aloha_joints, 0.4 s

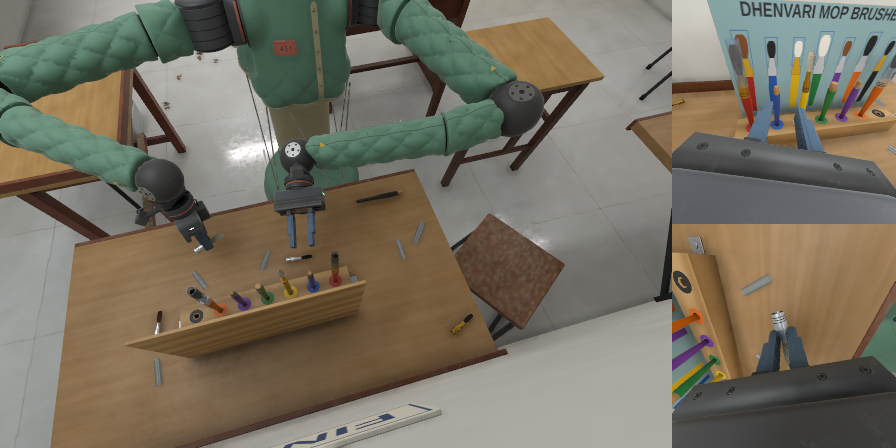R joints 103 74 -105 129 80 -73 -51, 638 -360 71, 27 8 -96, -92 -28 -29, 12. L joints 91 21 -101 122 8 -90 89, 732 -126 150, 96 -17 -22, -21 -96 -19, 31. Torso joints 534. Base. Camera 1032 -122 807, -44 11 -89, 25 97 0
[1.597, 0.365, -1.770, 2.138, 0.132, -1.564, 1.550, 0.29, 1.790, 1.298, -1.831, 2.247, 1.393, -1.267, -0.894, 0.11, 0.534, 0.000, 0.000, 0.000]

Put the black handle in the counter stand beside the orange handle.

[1.673, 0.513, -1.784, 2.256, 0.377, -1.364, 1.351, 0.29, 1.769, 1.322, -1.784, 2.263, 1.336, -1.105, -0.641, 0.00, 0.534, 0.000, 0.000, 0.000]
